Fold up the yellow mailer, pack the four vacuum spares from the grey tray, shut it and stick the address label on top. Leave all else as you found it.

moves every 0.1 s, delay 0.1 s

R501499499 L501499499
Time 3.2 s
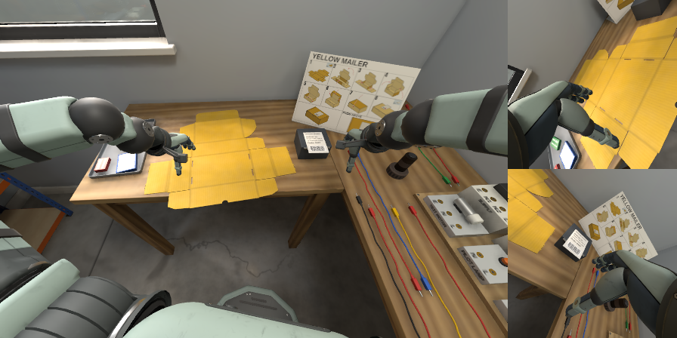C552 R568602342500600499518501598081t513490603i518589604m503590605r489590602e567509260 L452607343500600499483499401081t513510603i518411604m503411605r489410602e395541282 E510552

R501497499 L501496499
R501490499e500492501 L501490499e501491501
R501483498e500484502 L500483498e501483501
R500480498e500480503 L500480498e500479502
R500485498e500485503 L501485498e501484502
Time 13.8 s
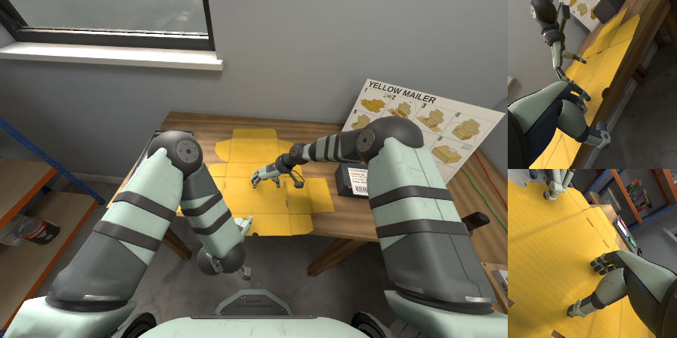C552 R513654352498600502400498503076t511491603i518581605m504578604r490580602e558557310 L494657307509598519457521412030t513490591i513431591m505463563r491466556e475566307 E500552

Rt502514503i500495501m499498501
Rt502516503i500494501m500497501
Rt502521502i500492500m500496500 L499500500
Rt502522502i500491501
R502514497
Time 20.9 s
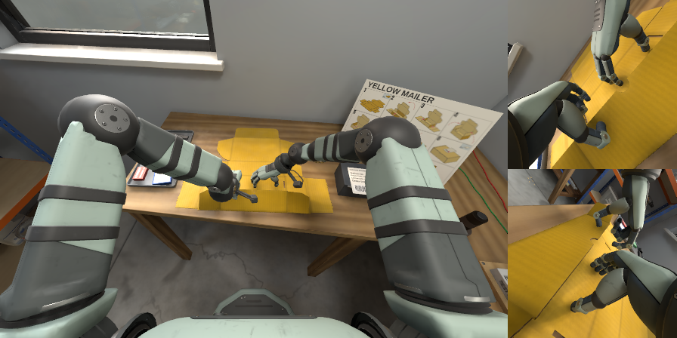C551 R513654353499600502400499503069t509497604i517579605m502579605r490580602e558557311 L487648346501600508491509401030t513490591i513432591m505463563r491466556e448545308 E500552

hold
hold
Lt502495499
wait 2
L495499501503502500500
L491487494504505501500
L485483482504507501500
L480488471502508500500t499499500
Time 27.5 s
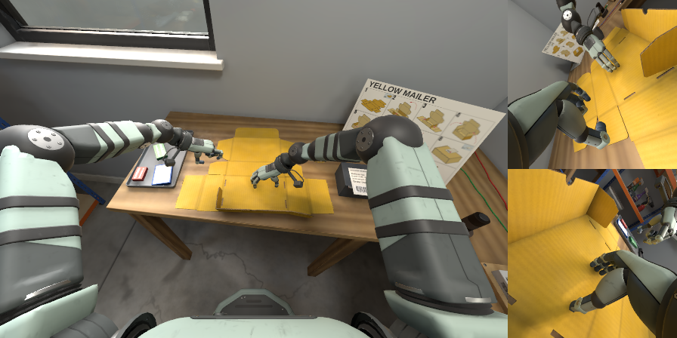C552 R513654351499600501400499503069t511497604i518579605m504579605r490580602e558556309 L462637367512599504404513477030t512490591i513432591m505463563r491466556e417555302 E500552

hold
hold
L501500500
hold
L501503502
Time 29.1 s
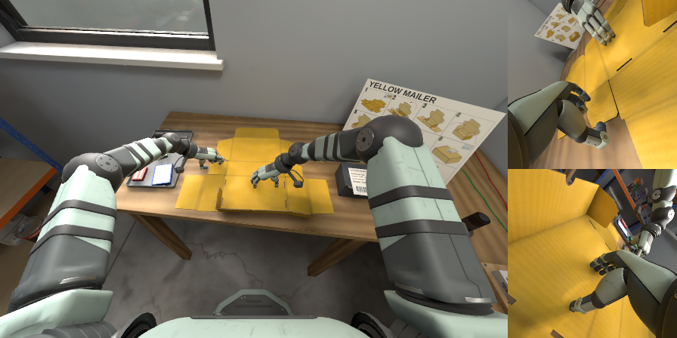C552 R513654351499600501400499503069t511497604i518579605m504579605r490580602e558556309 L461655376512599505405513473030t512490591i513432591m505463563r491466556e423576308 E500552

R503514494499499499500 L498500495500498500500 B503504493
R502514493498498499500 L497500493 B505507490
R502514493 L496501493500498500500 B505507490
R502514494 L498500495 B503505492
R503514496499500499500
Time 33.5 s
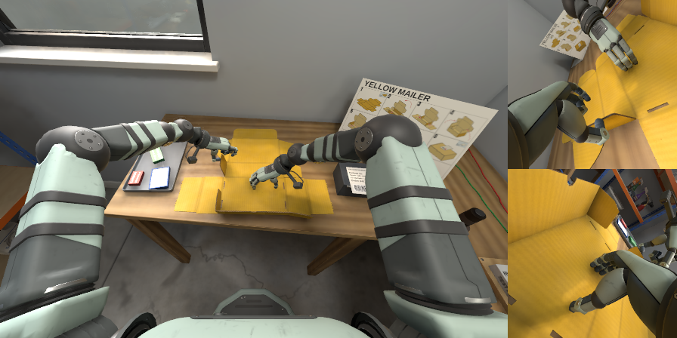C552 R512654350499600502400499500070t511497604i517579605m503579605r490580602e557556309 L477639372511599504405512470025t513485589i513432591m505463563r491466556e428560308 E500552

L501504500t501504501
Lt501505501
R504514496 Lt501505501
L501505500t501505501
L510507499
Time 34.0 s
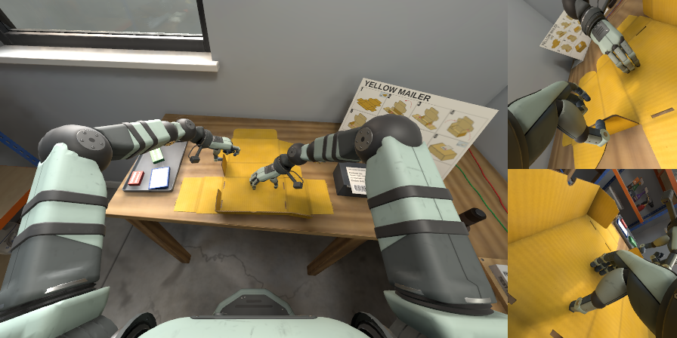C552 R512654350499600502400499500070t511497604i517579605m503579605r490580602e558556309 L478638373511599504405512470028t513488590i513432591m505463563r491466556e428559308 E500552

L519509498t501504500
L523517498499500501500t501504500
L523521500t500503500
L521522501
L519524500500500500500
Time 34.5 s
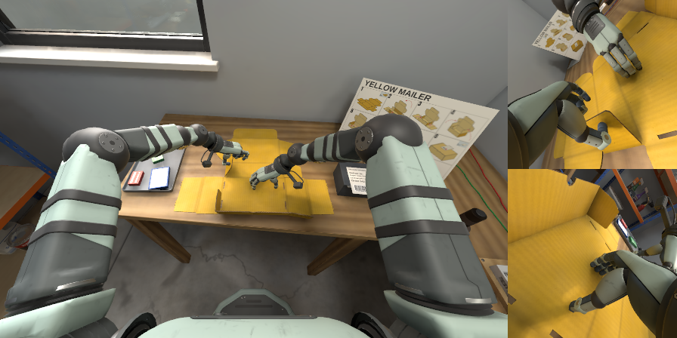C552 R512654350499600502400499500070t511496604i517579605m503579605r490580602e557556309 L488646372510599503405510470032t514492591i513432591m505463563r491466556e435564310 E500552

L515524500t500499499
L511521500t499499499
L506514500t499498499
hold
hold
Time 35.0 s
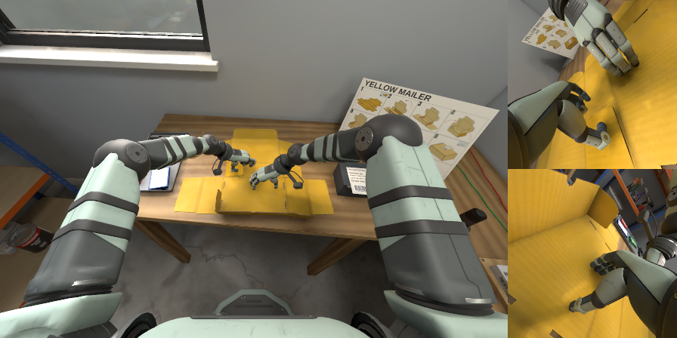C552 R512654350499600502400499500070t511496604i517579605m503579605r490580602e557556309 L493654372510599503405510470031t513491591i513432591m505463563r491466556e439571311 E500552

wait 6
Lt500499500
hold
hold
hold
L493485500
L484469501
L474463501t500501500
L469469500
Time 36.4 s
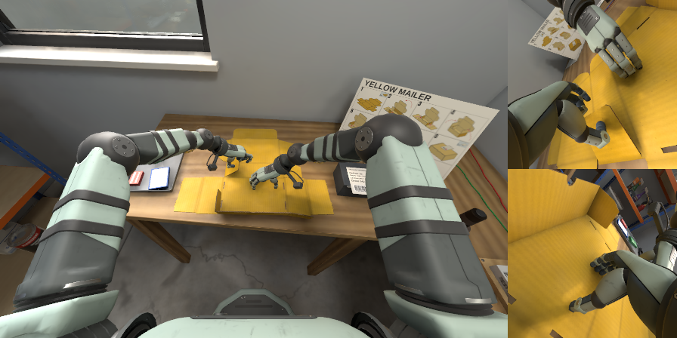C552 R512654349499600502400499500070t511496604i517579605m503579605r490580602e557556309 L486644372510599503405510470029t513489591i513432591m505463563r491466556e434563309 E500552

L466473498
L465478494500502500500
L461489487500504500500e471491488
L456501482500505500500
L454506479500506500500
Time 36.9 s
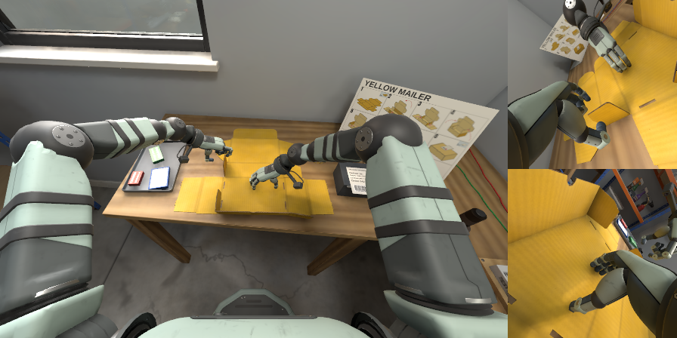C552 R512654350499600502400499500070t511496604i517579605m503579605r490580602e557556309 L466636367511599503404511474030t513490591i513432591m505463563r491466556e420555303 E500552

L455508478500507500500
L459510477499507500500
L465513477499506501500
L472517477500506502500
L479521477500506502500
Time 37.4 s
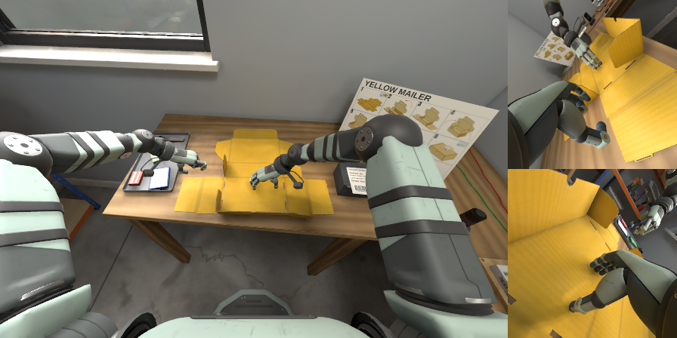C552 R512654350499600502400499500070t511496604i517579605m503578605r490580602e558556309 L446642355510599502402510486030t513490591i513432591m505463563r491466556e409555297 E500552

L484524477499506503500
L485525478499506503500
L486524478500506503500
L487522480500505503500
L492514487499503502500
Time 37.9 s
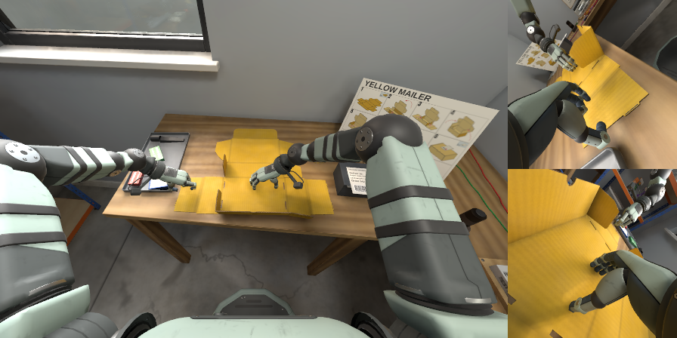C552 R512654350499600502400499500070t511496604i517579605m503578605r490580602e558556309 L437654343506600501400506496030t513490591i513432591m505463563r491466556e407557296 E500552

hold
hold
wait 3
L502500501
hold
hold
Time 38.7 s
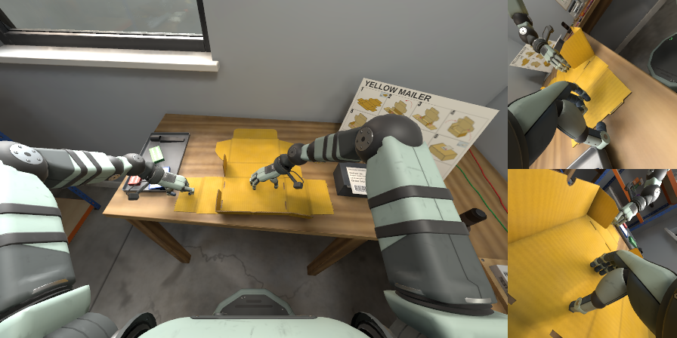C552 R512654350499600502400499500070t511496604i517579605m503578605r490580602e558556309 L436656342505600500400505497030t513490591i513432591m505463563r491466556e407558297 E500552

hold
L501501501
L502503501
L502505502500501500500
L502506502
L501506502
L501500500
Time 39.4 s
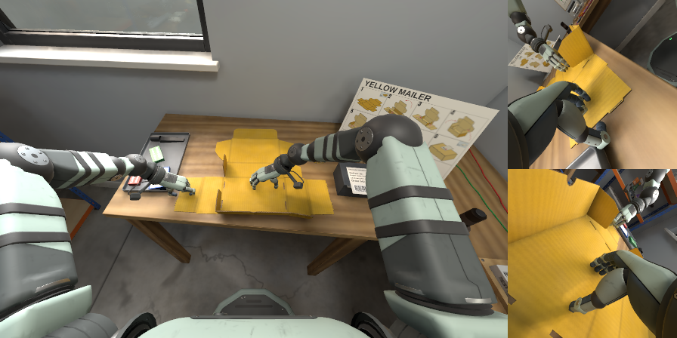C552 R512654350499600502400499500070t511496604i517579605m503578605r490580602e558556309 L436657343505600500400505498030t513490591i513432591m505463563r491466556e407560297 E500552

hold
hold
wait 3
L501500500
L504500500
L508500500
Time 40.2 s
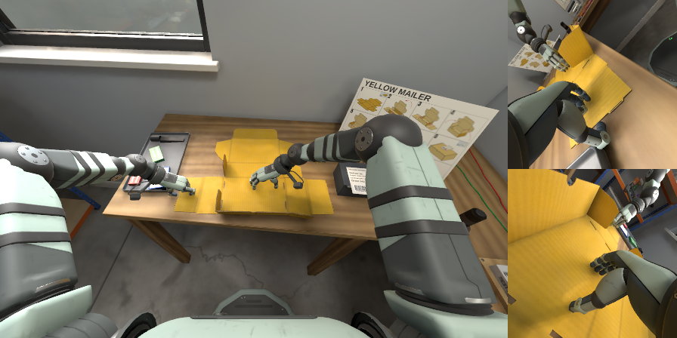C552 R512654350499600502400499500070t511496604i517579605m503578605r490580602e558556309 L437657342505600500400505498030t513490591i513432591m505463563r491466556e407559297 E500552

L509500500
L508500500
L508500500t500499500
L507500500500501500500
L505501500t500497499
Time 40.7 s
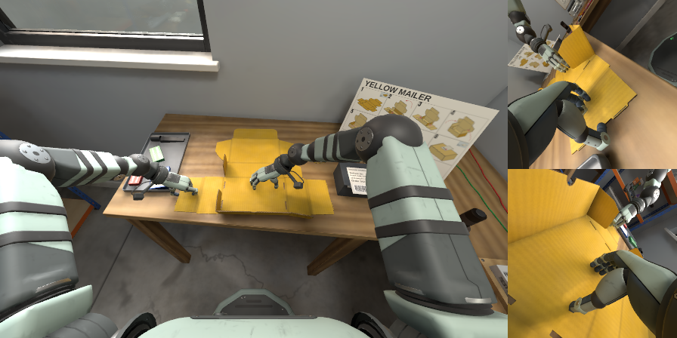C552 R513654350499600502400499500070t511496604i517578605m503578605r490580602e558556309 L439657343505600500400505498032t513492591i513432591m505463563r491466556e409558298 E500552

Lt500496499
hold
Lt499495499
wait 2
L506495499t499495498
L507489499t499495498
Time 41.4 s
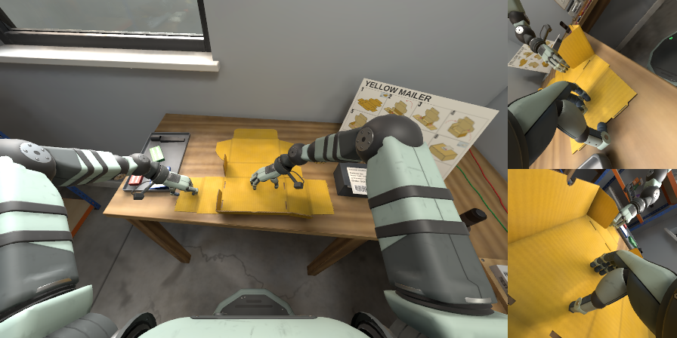C552 R513654350499600502400499500070t511496604i517578605m503578605r490580602e559556309 L439656342504600500400504498031t513491592i513432591m505463563r491466556e409558298 E500552

L510482500
L514477500t499494497
L519474499
L525474499
L529478500t499493497
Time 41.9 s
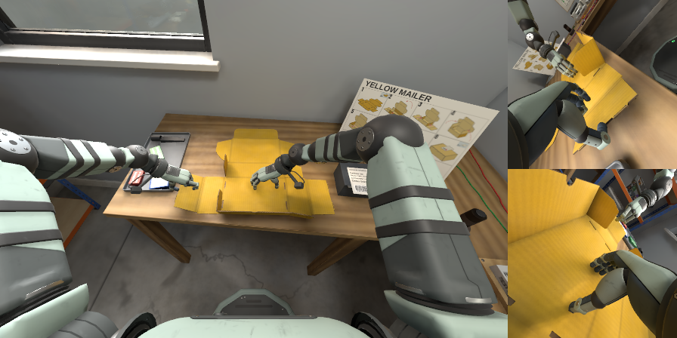C552 R513654350499600502400499500070t511495604i517578605m503578605r490580602e559556309 L444645343504600500400504498031t513491591i513432591m505463563r491466556e411548296 E500552

L530484500t499493497
R503514497 L522494500
R503515497 L511502500
Lt499500499
Lt499502500
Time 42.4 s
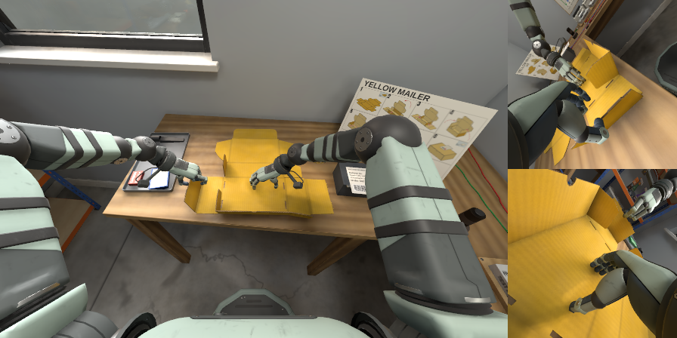C552 R512654350499600502400499500070t511496604i517579605m503578605r490580602e558556310 L451639343504600500400504499024t513484589i513432591m505463563r491466556e413544296 E500552

Lt499503500
Lt498504501
L494504501500500498500t498505501
L483503502500500495500
L475508502500500493500t499503500
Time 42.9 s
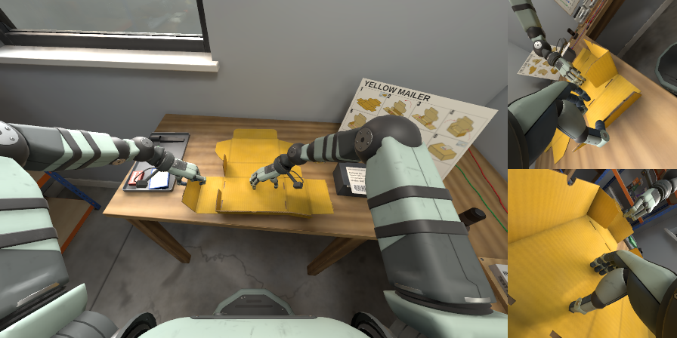C552 R512654350499600502400499500070t511496604i517579605m503578605r490580602e558556310 L449639343506600501400506499028t512488590i513432591m505463563r491466556e412545295 E500552

L472517501500500493500t501501500
L478526500500500495500
L488530500500500496500
L503520500500500497500
L518503500500500497500
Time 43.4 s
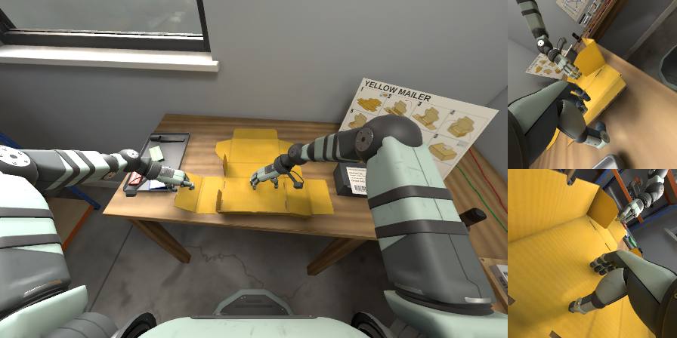C552 R512654350499600502400499500070t511496604i517578605m503578605r490580602e558556309 L440651342517599500401517499030t512490591i513432591m505463563r491466556e404559295 E500552

L527486500500500498500
L527477500
L526471500500500501500
L528469500500500502500
L533469500500500504500e514473498
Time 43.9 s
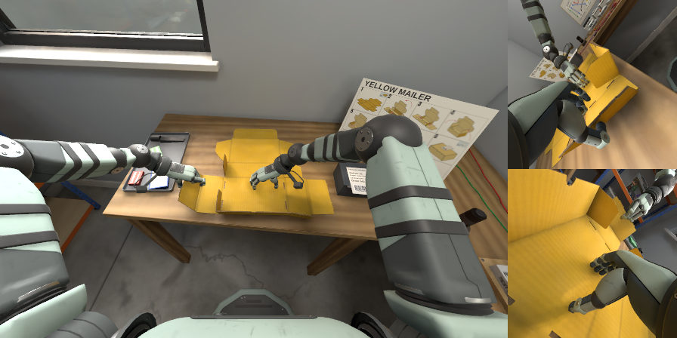C552 R512654350499600502400499500070t511495604i517578605m503578605r490580602e558556309 L452641342518598501402518499030t513490591i513432591m505463563r491466556e407552295 E500552

L536471500499500506500
L540475500499500508500
L544481500500500509500t501500500
L546487500500500510500
L545494499499500512500
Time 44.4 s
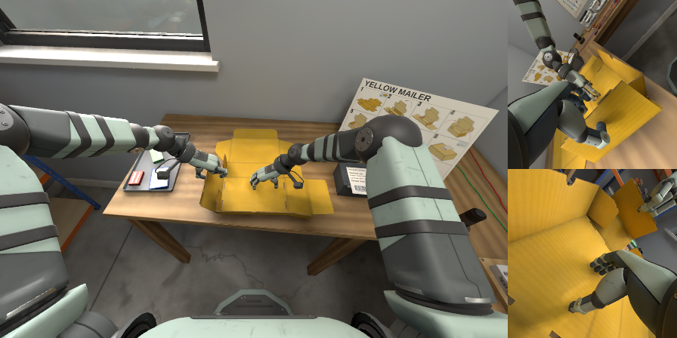C552 R512654350499600502400499500070t511496604i517578605m503578605r490580602e558556309 L471628342505600500400505499030t513490591i513432591m505463563r491466556e419538295 E500552

L542501499499500512500
L537506500500500511500
L515503500
L484495501500500498500t499499500
L461493502500500493500
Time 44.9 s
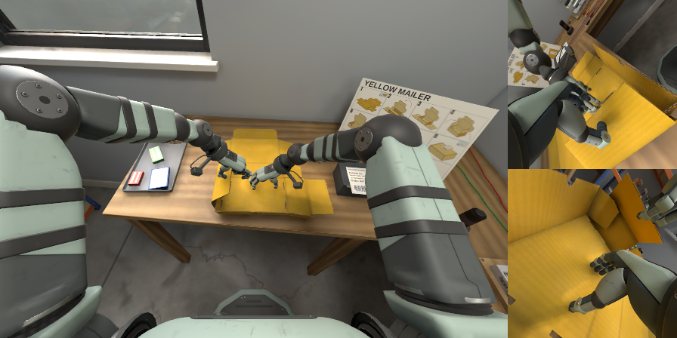C552 R511654350499600502400499500070t511496604i517579605m503578605r490580602e557556309 L484628341488599500401488499030t514490591i513432591m505463563r491466556e437532298 E500552

L455495501500500493500
R502509496 L456499501500500494500
R503499496 L458501501500500495500
R502488497 L464492501
R501479497 L472477499e482494485
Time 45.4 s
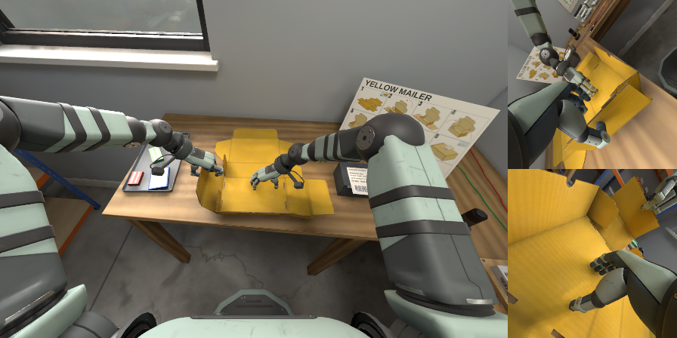C552 R513652348500600500400500500068t512499605i518579605m503580605r490580602e558553307 L461625341500600500400500498029t513490591i513432591m505463563r491466556e419533290 E500552

R501479497i500501500 L483474497
R501489497 L493486496
hold
hold
hold
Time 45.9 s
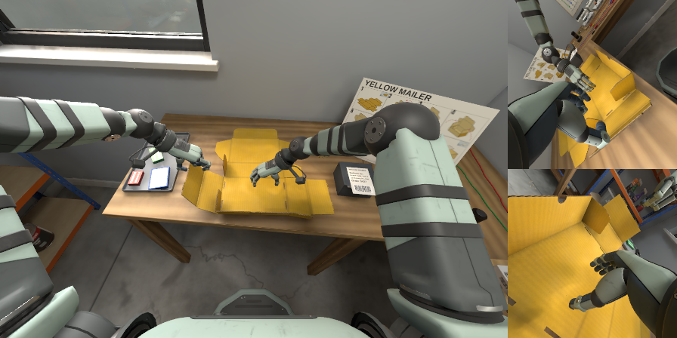C552 R513647348500600500400500500068t513499605i518579605m503580605r490580602e558549306 L457619342500600500400500498029t513489591i513432591m505463563r491466556e416531287 E500552

Lt500501500
hold
L500499496
hold
hold
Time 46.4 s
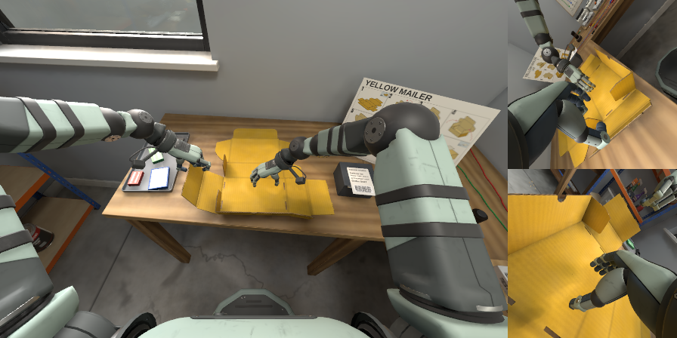C552 R513647348500600500400500500068t513499605i518579605m503580605r490580602e558549306 L457619341500600500400500498030t513490591i513432591m505463563r491466556e416531286 E500552

hold
Li500499501
Lt501502505i500495507m500499507r500501503
Lt502509511i502488513m499490527r500501518
Lt501515512i502484512m498466540r498480541
Lt499517508i504485506m499454534r498450543
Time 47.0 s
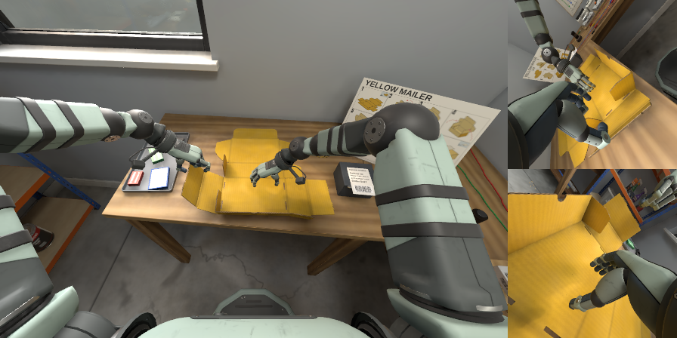C552 R513647348500600500400500500068t513499605i518579605m503580605r490580602e558549306 L457619341500600500400500498036t514493596i513426598m505463571r492468561e416530286 E500552

Lt499511503i504492501m499459517r498448528
Lm500474503
Lt500502500m500487500r500485499
Lm500494500r500491499
hold
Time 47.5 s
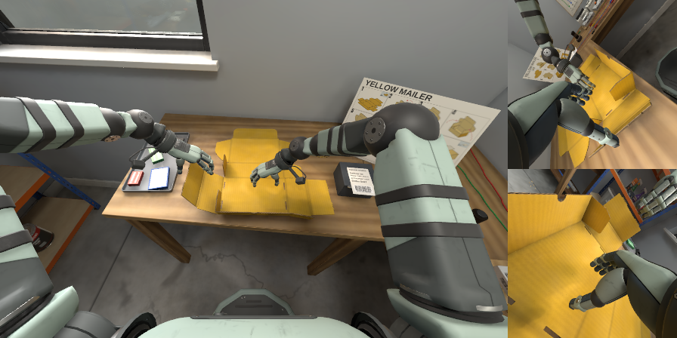C552 R513647348500600500400500500068t513499605i518579605m503580605r490580602e558549306 L457619341500600500400500498081t513510604i518411604m503413605r489416603e416530286 E500552

Rt500499500i500501500m500498500
Rt500497500i498504500m500485496r500490499
Rt500494499i497507499m501464480r500471491
Rt500492499i496508499m502461467r501458471
Rt500493499m502473463r502464460
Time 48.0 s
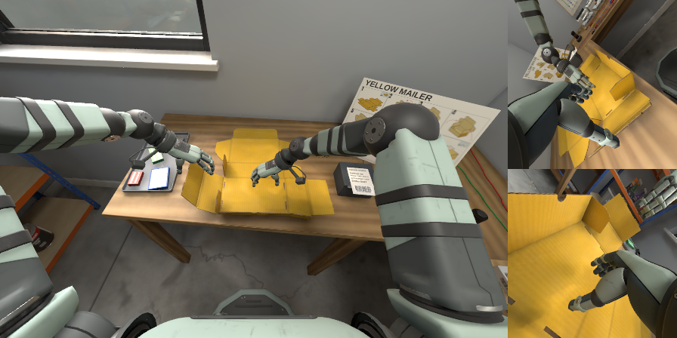C552 R513647348500600500400500500064t512496605i516583605m503563601r489569601e558549306 L457619341500600500400500498081t513510603i518411604m503411605r489410602e416530286 E500552

Ri498503499m501490478r502481463
Rm500497491
Rm500499495
Rm500500496r500500497
hold
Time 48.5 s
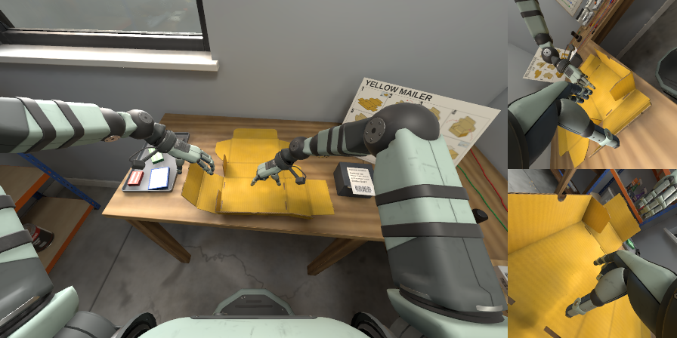C552 R513647348500600500400500500060t512490603i513589604m505536566r492533557e558549306 L457619341500600500400500498081t513510603i518411604m503411605r489410602e416530286 E500552

hold
hold
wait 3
R523497496500512502500t500508501i500491500 L517499506500497497500t499492501i500503501m500503500r500504500
R545494492501523505500t500510498i499488496 L534499513501493495500i500505501m500505500r500505500
R555493490501528506500t500513493i500486492 L552501512500493497500
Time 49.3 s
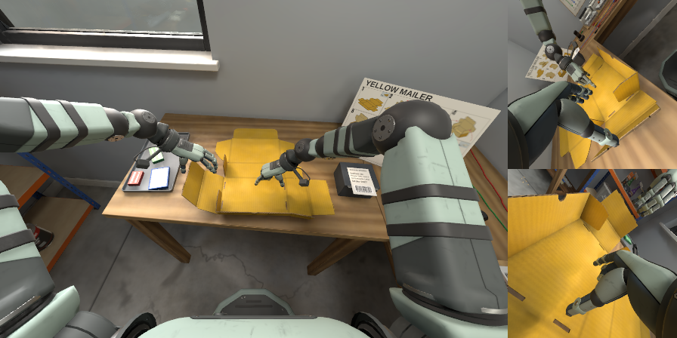C552 R522646347497600501401497517050t513496604i513581604m505537563r492534556e566545303 L464619344503600500400503494079t513505604i518414605m503413605r489413602e418532288 E500552

R552494488501528505500t500512488i500489487 L562505507500494501500i500505500m500505500r500504500
R546497484501528503500t500510489i500496494 L562512505500495503500t500499500m500499500r500504500
R539500479501528502500t500504494i500497495 L554520504500496503500t501494501i500503501m500501500
R532501475500528501500t500502498i500499500 L537534502500497501500t501500500i500501500m500501500r500500499
R527502472500528500500t500503501i501495499m500500499r500500499 L519546501t500501500m500504500r500501500
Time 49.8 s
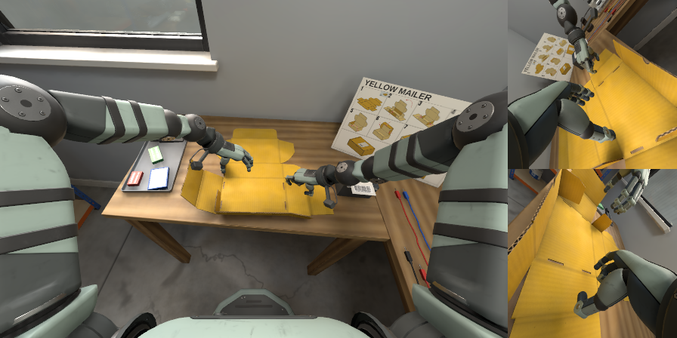C552 R542645339493600505420491559032t513509592i513570593m505537563r492534556e579539296 L489626347500600500401500486070t513500605i518419606m503416605r489418602e431535297 E500552

R522503467500528500500t500500499i500499499m501500500r500501500 L507550500
R516504462500528500500t500502500i500499500 L502548499
R508504459500525500500t500505499i500495499m500500498r500500498 L501540499
R501503459500522500500t500500499i500500499m499500500r500499500 L500531498
R499501473500513500500i500501499 L499516499
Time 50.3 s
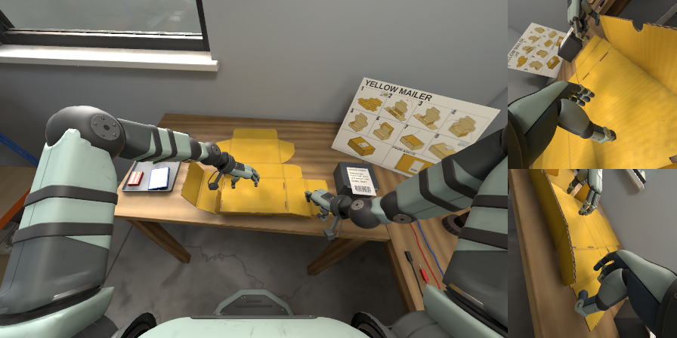C552 R551647321496600508457491590027t513512592i513566592m505537562r492534554e589536290 L493650347500600500401500485070t513502605i518419605m503419605r489419602e438550306 E500552

Rm500500501r500500501 L499505499
hold
hold
R499500499
hold
L498499499
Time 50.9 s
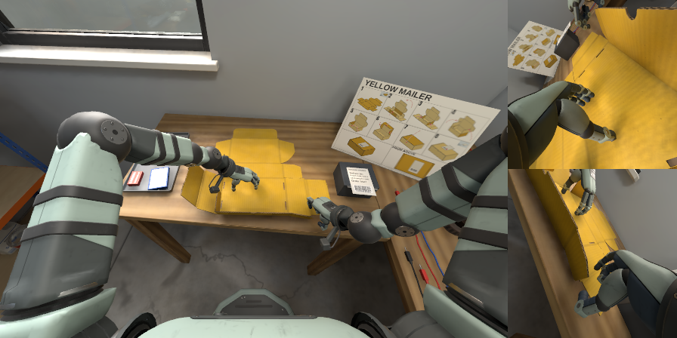C552 R551647316496600508464491593030t513510591i513568591m505537562r492534555e590537290 L493653347500600500401500485070t513502605i518419605m503419605r489419602e439554307 E500552

L498499500
L498499500
L499499499
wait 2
L499501499
L499505499
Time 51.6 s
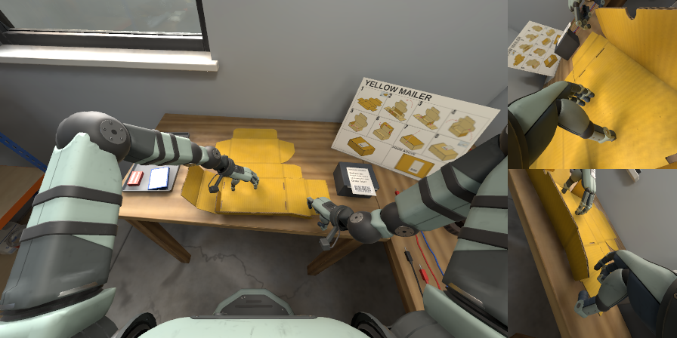C552 R551647316496600508464491593030t513510591i513568591m505537562r492534555e590537290 L493652348500600500401500485070t513502605i518419605m503419605r489419602e438553307 E500552

L500509499
L500510499
L499512499
Lt500497500
L497512498t500496501m500497501
